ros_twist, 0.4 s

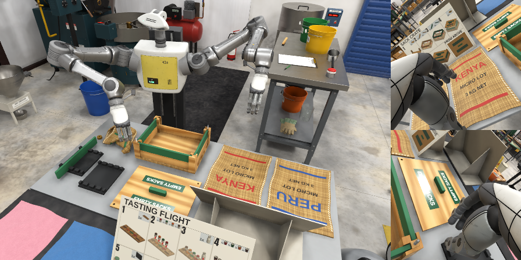R 678 -44 170, -1 1 -100, 89 45 0, 22, tips 15 31 134, 25 70 136, 7 69 135, -11 70 132. L 481 527 273, 0 -1 -100, -99 16 0, 104, tips 9 10 133, 25 -112 135, 6 -113 135, -11 -113 131. Base. Camera 1584 356 918, -80 -7 -60, -11 99 2

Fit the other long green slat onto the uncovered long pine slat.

right_twist: {linear: {x: 0.009, y: -0.193, z: 0.013}, angular: {x: -0.02, y: 0.00, z: 0.65}}
right_gripper: {position: 0.022}
right_thumb: {thumb_x: 0.000, thumb_y: 0.000, thumb_z: 0.000}
right_index: {index_x: 0.000, index_y: 0.000, index_z: 0.000}
right_middle: {middle_x: 0.000, middle_y: 0.000, middle_z: 0.000}
right_ring: {ring_x: 0.000, ring_y: 0.000, ring_z: 0.000}
left_twist: {linear: {x: 0.000, y: -0.002, z: 0.001}, angular: {x: 0.00, y: 0.00, z: 0.00}}
left_gripper: {position: 0.104}
left_thumb: {thumb_x: 0.000, thumb_y: 0.000, thumb_z: 0.000}
left_index: {index_x: 0.000, index_y: 0.000, index_z: 0.000}
left_middle: {middle_x: 0.000, middle_y: 0.000, middle_z: 0.000}
left_ring: {ring_x: 0.000, ring_y: 0.000, ring_z: 0.000}
cmd_vel: {linear: {x: 0.000, y: 0.000}, angular: {z: 0.000}}
